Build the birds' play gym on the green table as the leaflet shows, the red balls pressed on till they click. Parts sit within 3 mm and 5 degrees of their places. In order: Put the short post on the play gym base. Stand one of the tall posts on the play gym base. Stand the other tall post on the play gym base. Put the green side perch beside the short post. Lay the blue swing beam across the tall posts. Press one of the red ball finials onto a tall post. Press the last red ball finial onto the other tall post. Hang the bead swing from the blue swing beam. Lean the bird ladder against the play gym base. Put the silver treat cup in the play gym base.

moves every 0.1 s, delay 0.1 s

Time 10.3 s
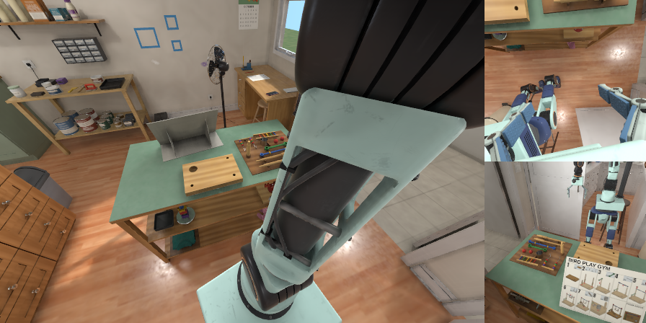C545 R561610343500600500587500550138e521498276

hold
B501499499
B504495497
B508489494
B513484491
B517479488
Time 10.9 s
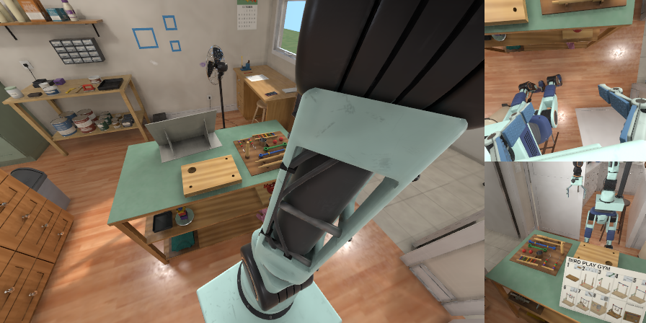C545 R561610343501600500587499550138e521498276

B520475486
B522472484
B524469482
B526466481
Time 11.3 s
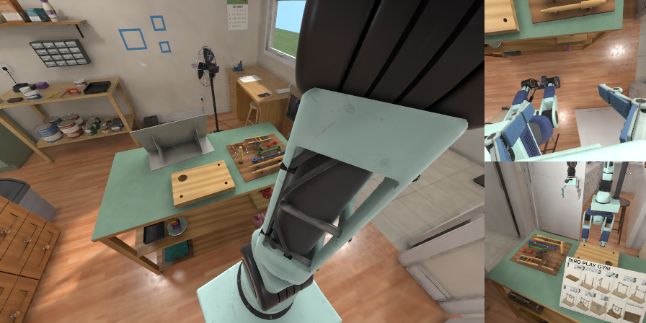C545 R561610343500600500587500550138e521498276

B528464480
B529463479
B528463479
B528463479
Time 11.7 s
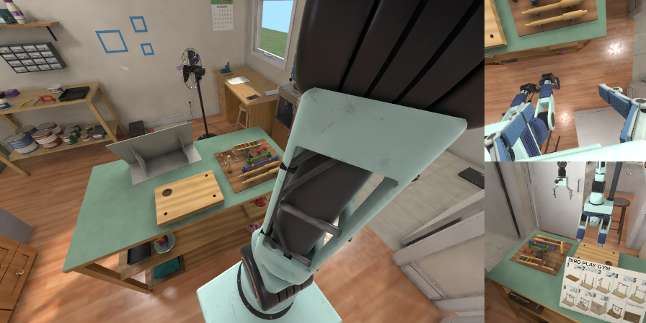C545 R561610343500600500587500550138e521498276

B527465480
B526467481
B524470483
B521474485
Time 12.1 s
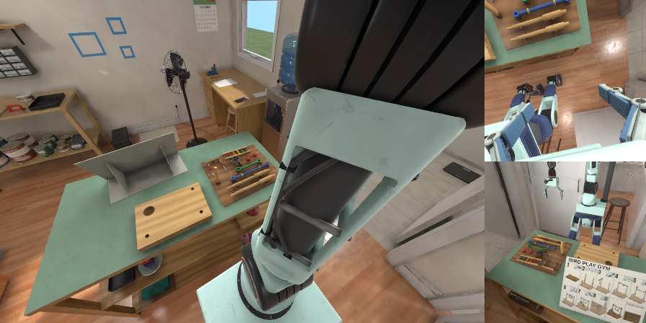C545 R561610343500600500587500550138e521498276

B517478487
B514482490
B511486492
B507491495
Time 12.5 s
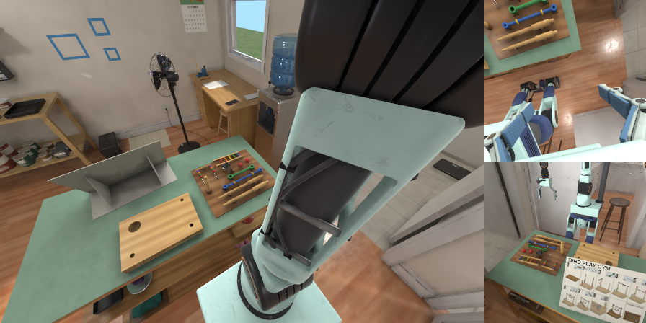C545 R561610343500600500587500550138e521498276

hold
hold
hold
R493491502501496501500
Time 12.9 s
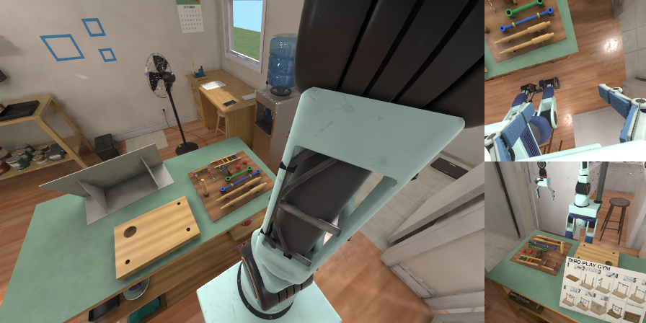C545 R561610343500600500587500550138e521498276

R485484506501492503500
R471487510501489504500
R459496514502487505500
R452505516502485505500
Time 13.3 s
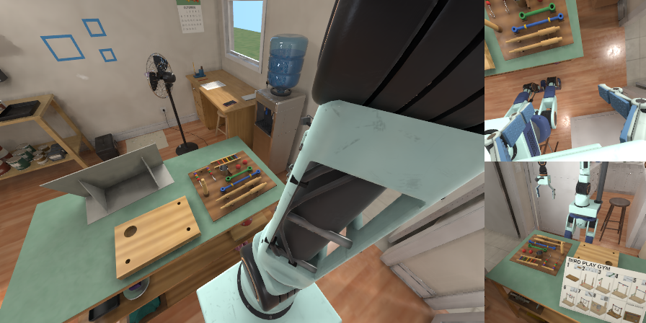C545 R554605345497600501581502559138e522498272

R451510516502484505500
R451513515502484506500
R451514516503484506460
R452516515503484506460
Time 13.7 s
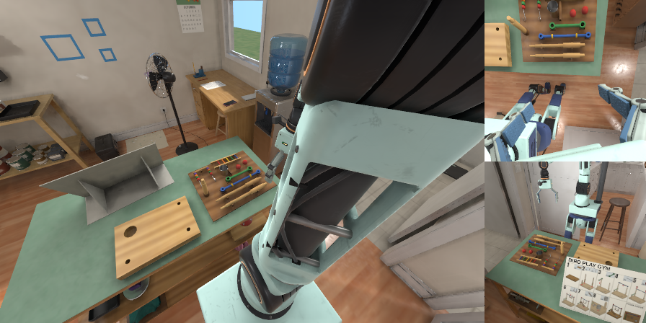C545 R533609352489599502565505576138e520498275

R451518515503484506460
R453519515503485506460
R454520515502485507460
R454521515503484507460
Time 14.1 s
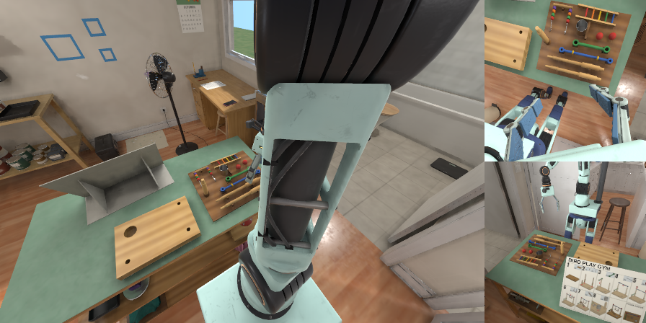C545 R512617359481598502544507590102e513499285

R454521515503484506460
R455521514503484506471
R455523515503484506500
R455525515503484506500
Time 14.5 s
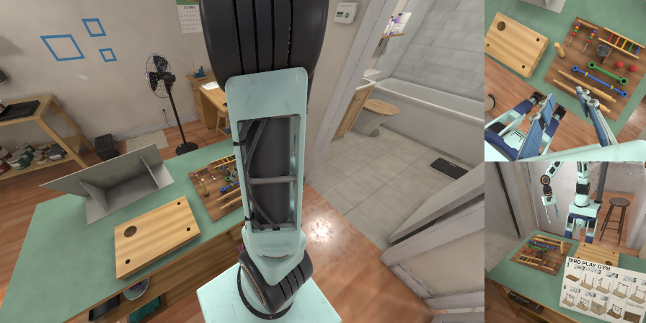C545 R491626365472596499520507598045e503503298

R455525514503485506500
R459525512503486506500
R463524511503486506500e483518527
R469523509503488505500
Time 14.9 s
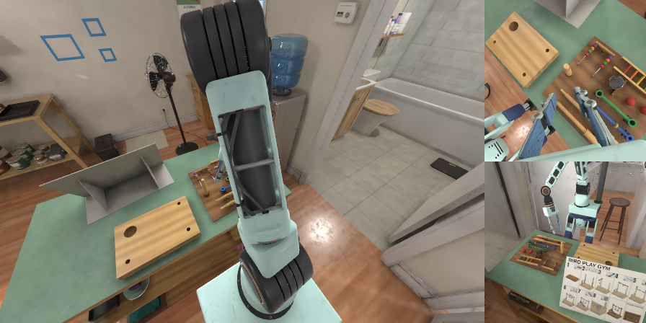C545 R472637371466594495496504600044e495510311

R475520507502491504500
R483516504502493503500
R489512502501495502500
R494508501501497502500
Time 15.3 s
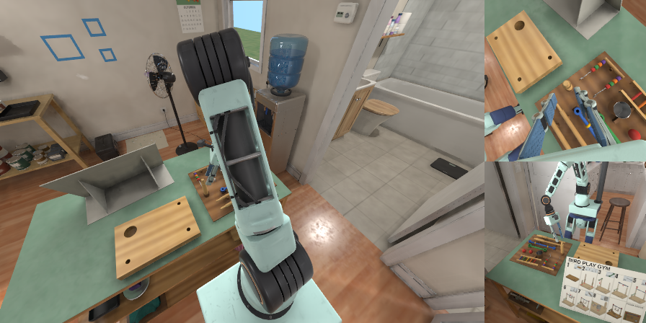C545 R461646373462592491480501598044e490517319

R498504500
R500501500
hold
hold
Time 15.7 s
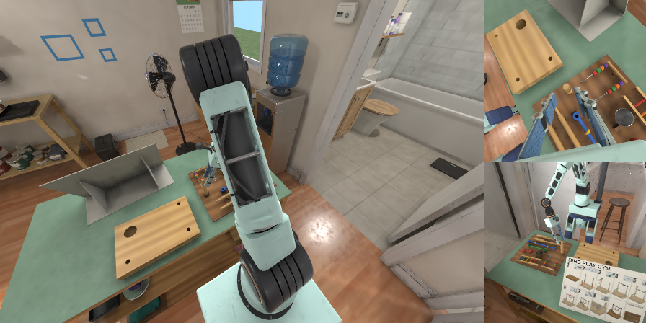C545 R459648373460591491478500597044e489518321

hold
hold
R501500501
hold
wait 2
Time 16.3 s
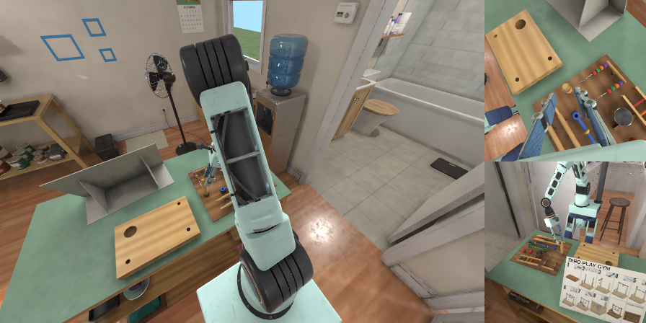C545 R459648374460591491478500597044e489518321

R495510500
R490520501
R488525500
R488523500
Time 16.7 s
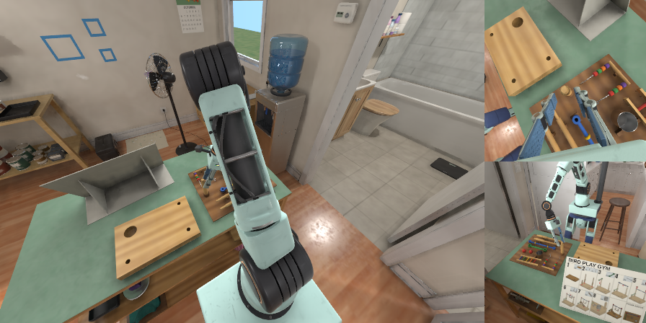C545 R457653374460591490478500597044e488521324

R491519499
R494513499
R498506499
R500502500
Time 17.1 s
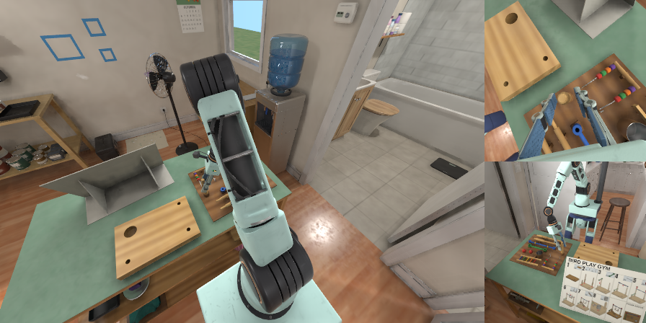C545 R453661374460591491478500597044e486526328

hold
R500500500500500500467
hold
hold
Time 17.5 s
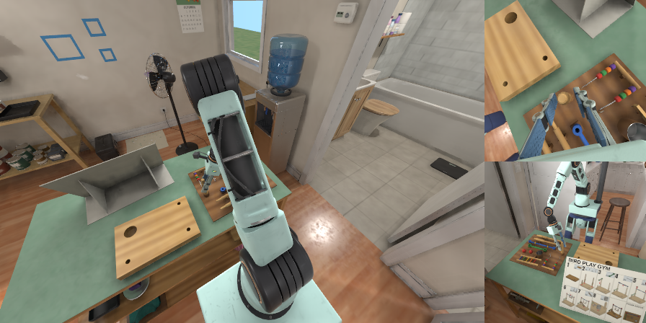C545 R453661374460591491478500597038e486526328

hold
hold
hold
hold
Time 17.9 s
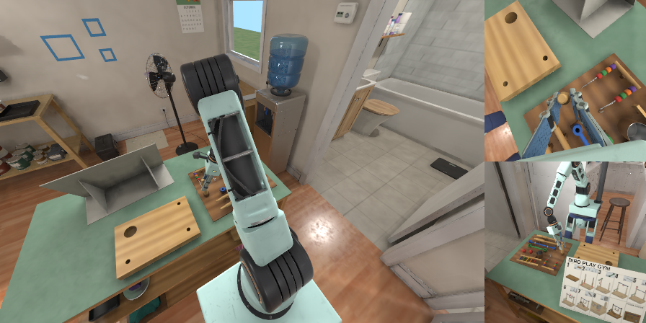C545 R453661374460591491478500597023e486526328

hold
R500488500
R499477500
R496473497500497500500e498487482
R489475494500494500500
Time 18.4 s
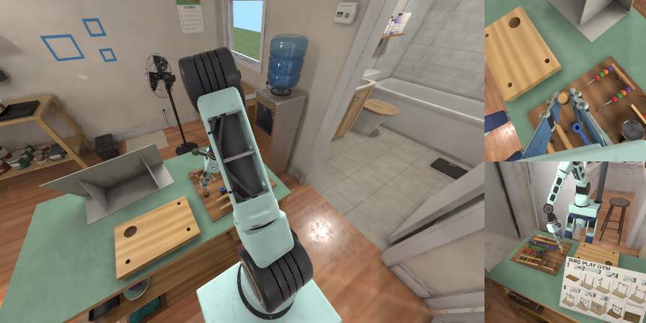C545 R453654373460591491477500597023e486523326

R476479487500490500500
R465483481500487500500
R460489477500485500500
R459493477499485500500
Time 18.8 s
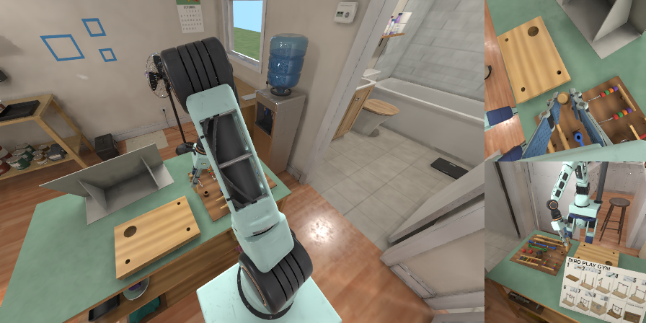C545 R441646367462591485462500593023e483519319

R462498479499487501500
R469502483500489501500
R476505486500491501500e486507499
R483507490500494500500
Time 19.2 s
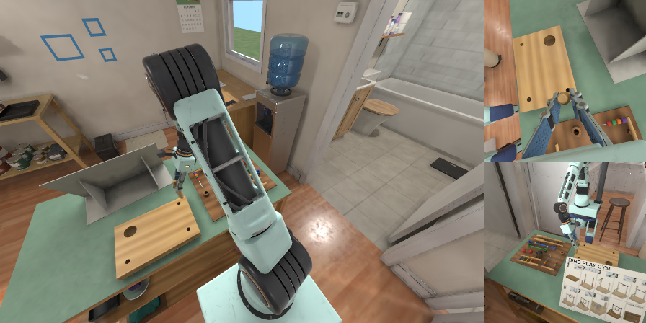C545 R426645359466591477445500583023e477520316

R491507495500496500500
R497505499
R499503500500499501500
hold
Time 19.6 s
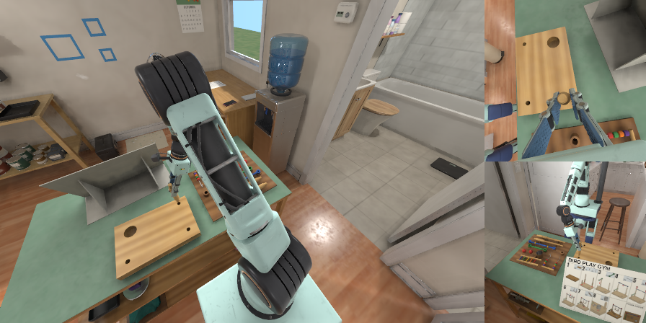C545 R423648357467591476441500581023e474523317

hold
hold
R500501500
R500502500
R500504500
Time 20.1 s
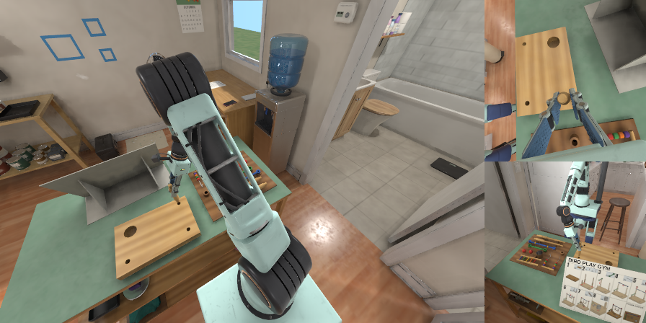C545 R423649357467591475440500580023e474523317

R500505500
R499505500
R499505501500500499500
R499505501
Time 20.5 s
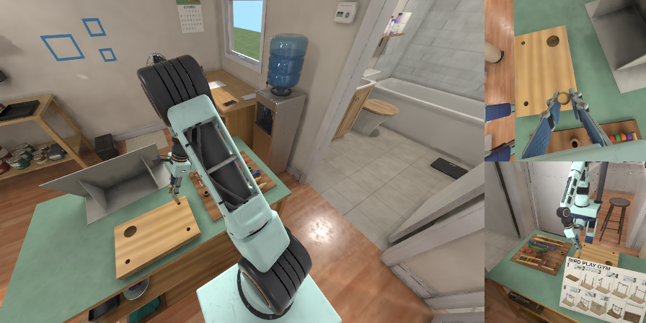C545 R422651357467591475440500580023e473524318

R499504500
R500504500
R500504500
R500504500
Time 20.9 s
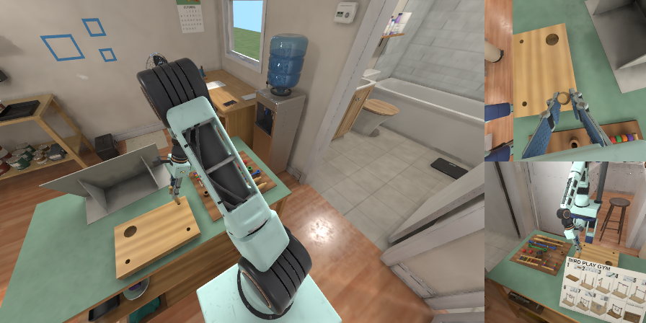C545 R422653357468591475440501580023e472526319

R500504500
R500504500
R500504500
R500504500
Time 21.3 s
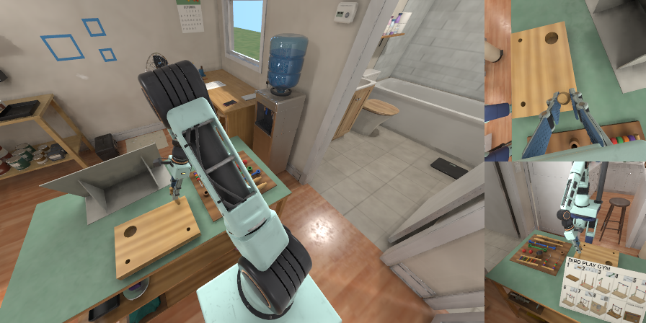C545 R422654357468591475440501580023e472527320

R500505500
R500505500
R500505500
R500505500
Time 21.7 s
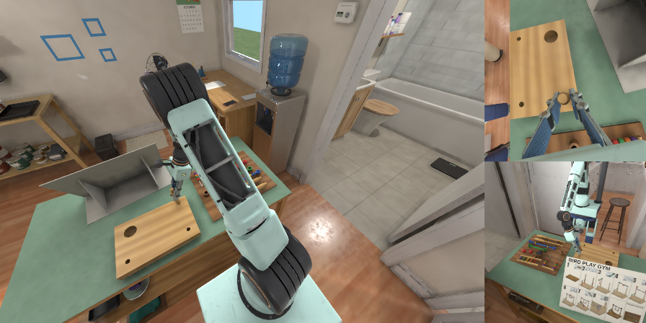C545 R422657357468591475440501580023e471528321

R500505500
R500505500
R500505500
R500505500
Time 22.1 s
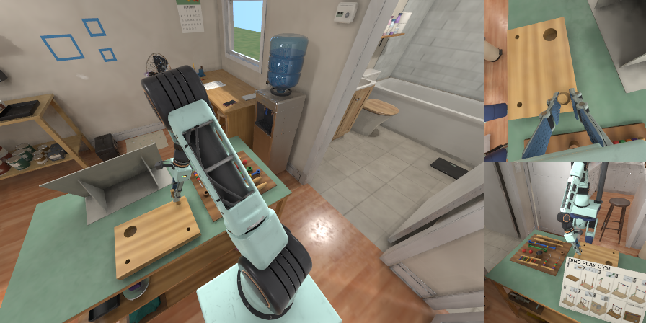C545 R422659357468591475440500580023e471529322

hold
hold
R500500500
hold
hold
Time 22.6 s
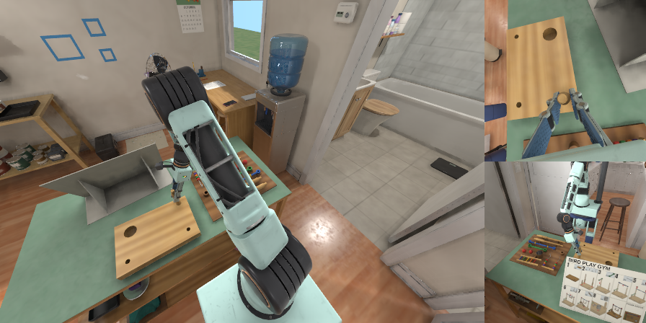C545 R422659357467591475440500580023e471529322

hold
R500500500500500500519
hold
hold
hold
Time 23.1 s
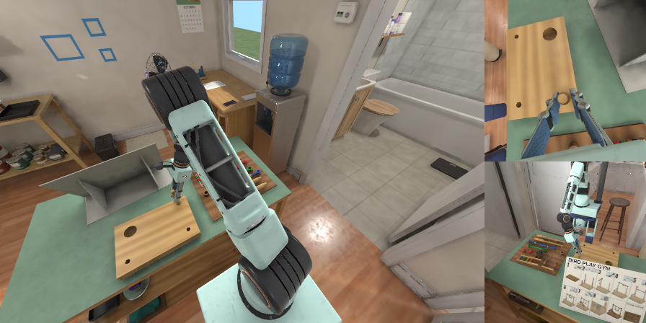C545 R422659357467591475440500580031e471529322

hold
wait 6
R499500499
hold
hold
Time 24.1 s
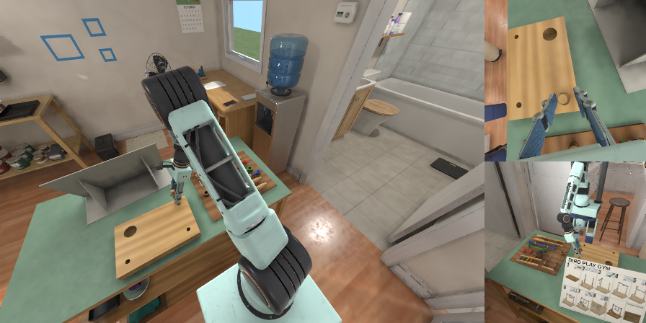C545 R422659357467591475440500580042e471529322

hold
R505489504
R511478508501500499500
R516472510503500497500
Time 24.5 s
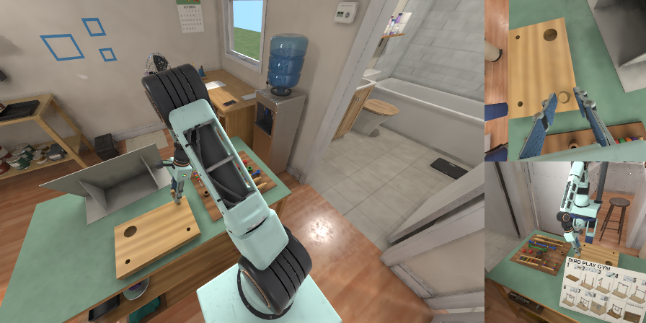C545 R423656358468591476440500580042e472528321

R521473510504500494500
R531482511507501489500
R540492512509501485500
R544501512510501484500e493492480
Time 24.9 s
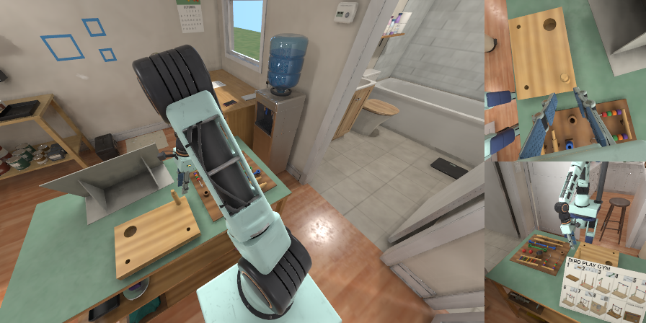C545 R434647362478596484441500581042e475521315

R545506512511501484492e490495481
R545509511511501484500e488499484
R545511511511501484500e485502486
R545513511511501483500
